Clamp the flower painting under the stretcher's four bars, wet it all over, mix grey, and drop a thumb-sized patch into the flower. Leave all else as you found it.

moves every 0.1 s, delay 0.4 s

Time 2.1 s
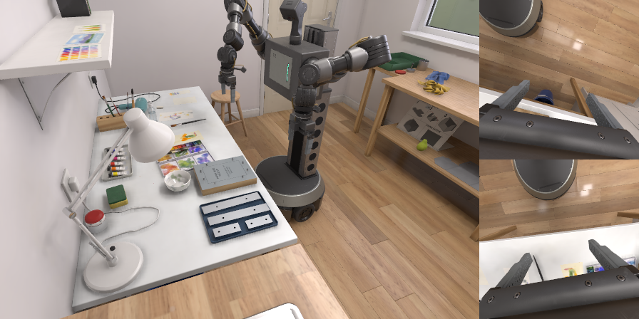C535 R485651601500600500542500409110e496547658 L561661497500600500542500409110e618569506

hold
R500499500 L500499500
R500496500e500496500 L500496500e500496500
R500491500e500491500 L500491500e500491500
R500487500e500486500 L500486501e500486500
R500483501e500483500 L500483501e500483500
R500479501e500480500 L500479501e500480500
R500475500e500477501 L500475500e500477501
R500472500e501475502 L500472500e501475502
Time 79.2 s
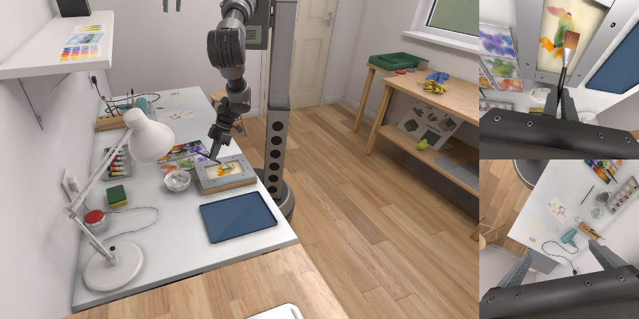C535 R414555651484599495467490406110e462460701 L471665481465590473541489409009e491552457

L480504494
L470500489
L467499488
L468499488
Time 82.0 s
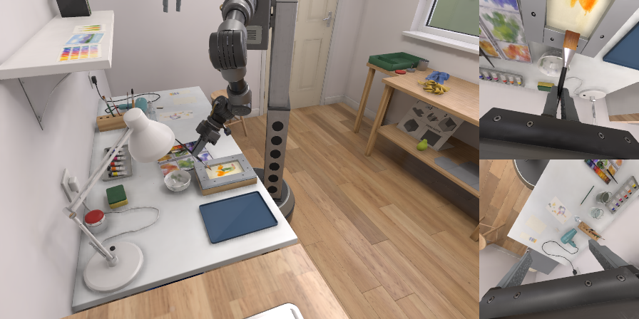C535 R415555651484599496467490406110e462460701 L453655477442576471539495408009e492554457

L461482542502510502500
L460483543502511502500
L460483543502510502500
L460484543501510502500
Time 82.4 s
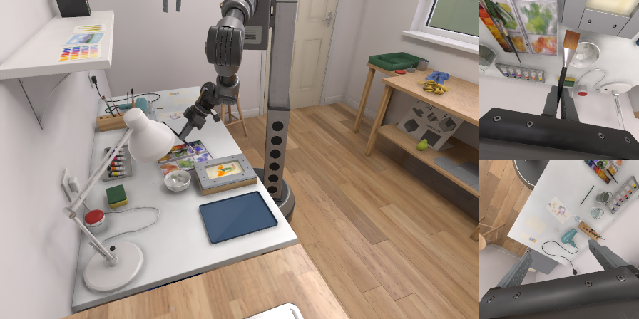C535 R414555651484599496467490406110e462460701 L438646492438576480527496404009e490551457

L460485543501510502500
L460486543501510502500
L460487543502510502500
L461488543501510502500e463513514
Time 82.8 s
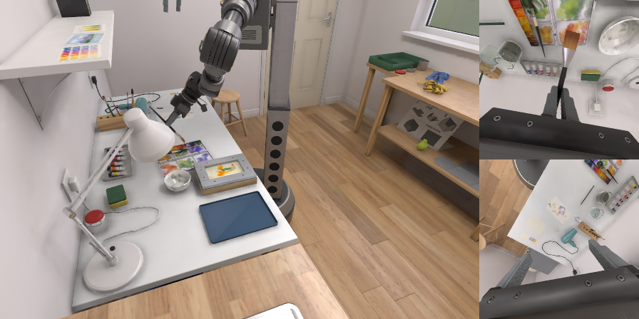C535 R415555651484599496467490406110e462460701 L423639509434574490513499401009e485554458

L461490543501510502500e459513518
L460491544501510502500e457513521
L460492544501510503500e459514524
L460493544501510503500
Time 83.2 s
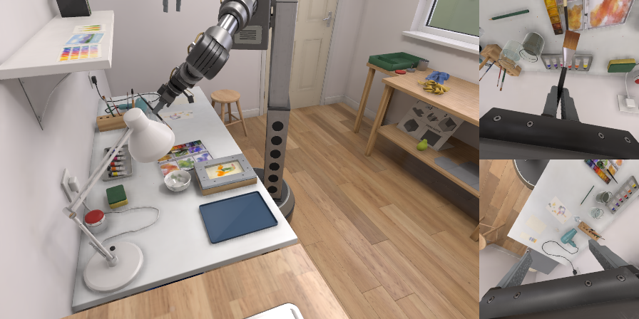C535 R415555651484599496467490406110e462460701 L406633526431572501500501400009e476560462

L460495544500510503500
L459495544501509504500
L460497544501509504500
L460500544501509504500
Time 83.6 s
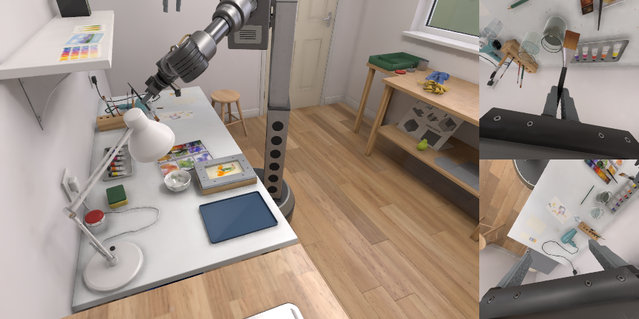C535 R414555651484599496467491406110e462460701 L391630544429569511487502401009e460565470

L459503544501510504500
L460507543501509504500e474513533
L462511542501509505500e476513534
L464514540501509505500e479514535
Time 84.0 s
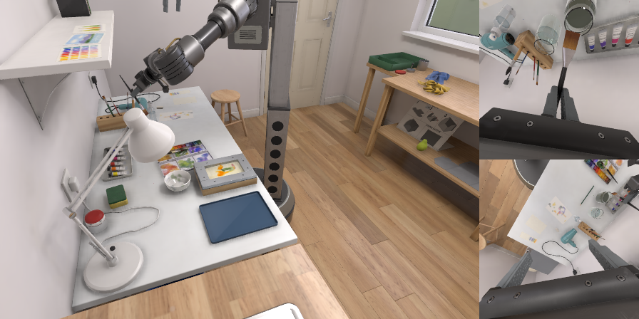C535 R414555651484599496467490406110e462460701 L375629561428566521474502403009e446571481

L472516532500507504500e485513529
L480513522500505503500
L491508510
hold
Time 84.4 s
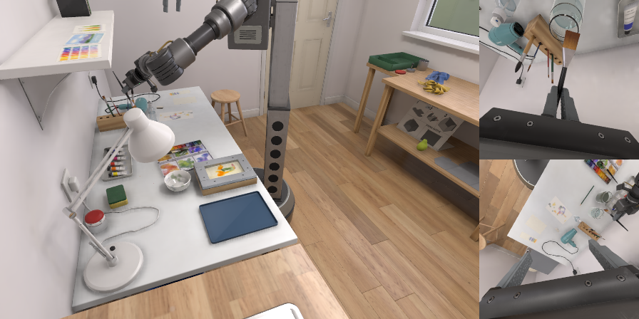C535 R414555651484599496467490406110e462460701 L359632578427561531462501408009e435577494

L501500499
hold
hold
hold
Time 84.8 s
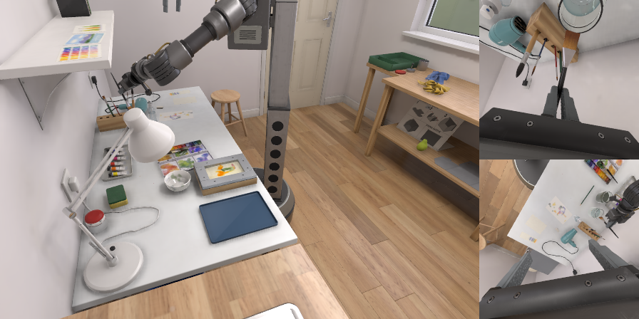C535 R414555652484599495467490406110e462460701 L351636586427559535456500410009e430581504

hold
hold
hold
L504511497
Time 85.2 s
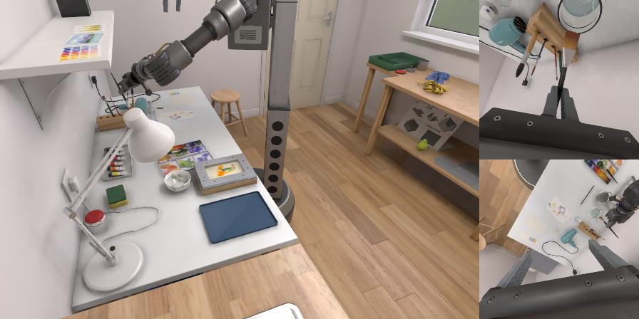C535 R414555651484599495467490406110e462460701 L352636586427559535456500410009e431581504

L507522494
L510530492
L510529493
L511530494
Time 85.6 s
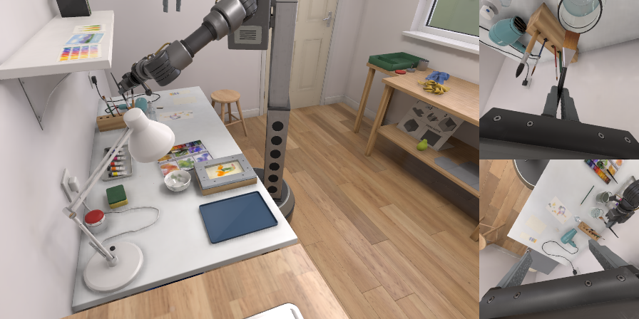C535 R414555651484599495467490406110e462460701 L352636586427559535456500410009e431581504

L511530495e509513502
L510527496e507511503
L509522497e506509502
L505513498
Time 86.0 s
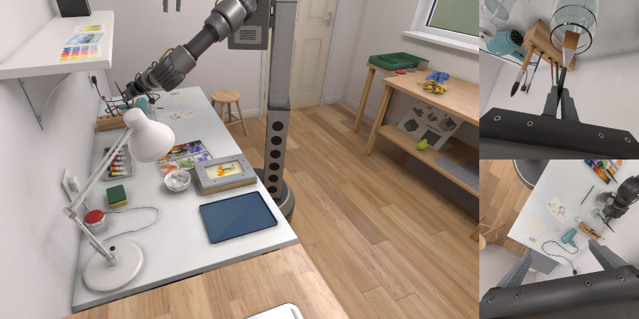C535 R414555651484599495467490406110e462460701 L355648583427559535456500410009e434586503

hold
L500500500
hold
hold
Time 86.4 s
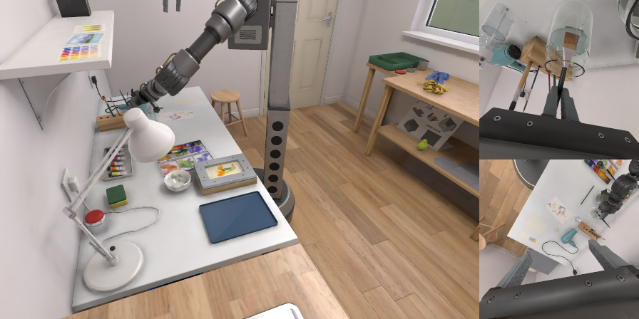C535 R414555651484599495467490406110e462460701 L359658582427559535456500410009e437590504

L496487502
L491475504
L488467506
L488467506
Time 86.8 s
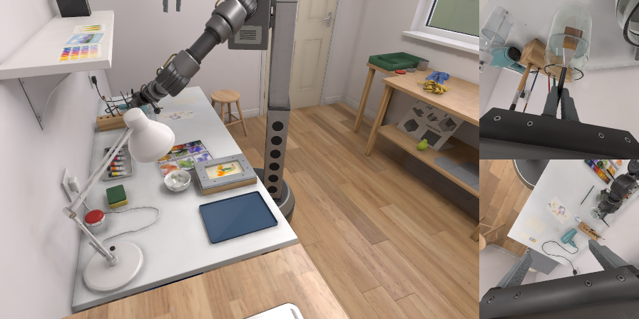C535 R414555651484599495467490406110e462460701 L359658581427559535456500410009e438591504

L488467506e488482499
L490466504e489481497
L503468495501499498500e496481488
L517471484501497496500
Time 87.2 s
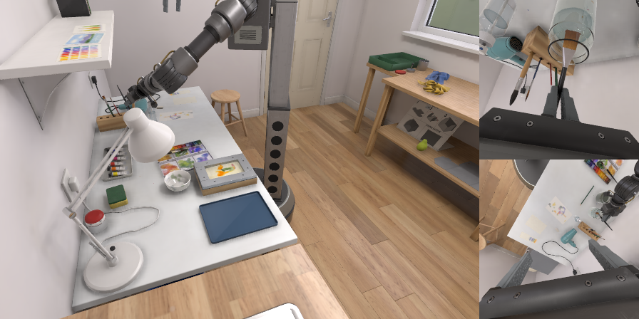C535 R414555651484599495467490406110e462460701 L356649583427559535457500410009e436588504

L531476473501496495500
L541483466501495493500
L546492463502495493500
L546496463502494493500e526483465
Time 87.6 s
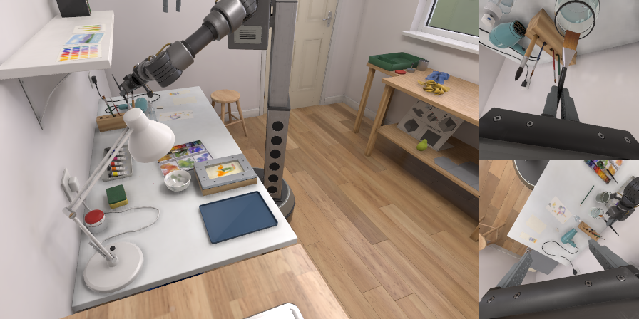C535 R414555652485599495467490406110e462460701 L355636583428560535457501410009e432581502

L546500463501494493500
L546501463501494493500
L548505462501494492500
L548506462501494492500
